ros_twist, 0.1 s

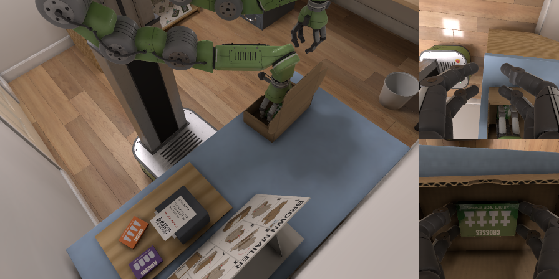R 498 186 19, 0 0 -100, 1 100 0, 84, tips 19 -52 147, 18 48 147, -18 48 147, -18 -52 146. L 438 414 135, 0 -9 -100, 100 0 0, 30, tips 19 23 147, 18 -23 147, -18 -23 147, -18 23 147. Base. Camera 861 -408 939, -42 31 -85, 71 70 -9

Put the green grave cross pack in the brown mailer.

right_twist: {linear: {x: 0.000, y: 0.000, z: 0.000}, angular: {x: 0.00, y: 0.00, z: 0.00}}
right_gripper: {position: 0.096}
right_thumb: {thumb_x: 0.000, thumb_y: -0.046, thumb_z: 0.000}
right_index: {index_x: 0.000, index_y: 0.090, index_z: 0.000}
right_middle: {middle_x: 0.000, middle_y: 0.075, middle_z: 0.000}
right_ring: {ring_x: 0.000, ring_y: -0.059, ring_z: 0.000}
left_twist: {linear: {x: 0.000, y: 0.000, z: 0.000}, angular: {x: 0.00, y: 0.00, z: 0.00}}
left_gripper: {position: 0.030}
left_thumb: {thumb_x: 0.000, thumb_y: 0.000, thumb_z: 0.000}
left_index: {index_x: 0.000, index_y: 0.000, index_z: 0.000}
left_middle: {middle_x: 0.000, middle_y: 0.000, middle_z: 0.000}
left_ring: {ring_x: 0.000, ring_y: 0.000, ring_z: 0.000}
cmd_vel: {linear: {x: 0.000, y: 0.000}, angular: {z: 0.00}}
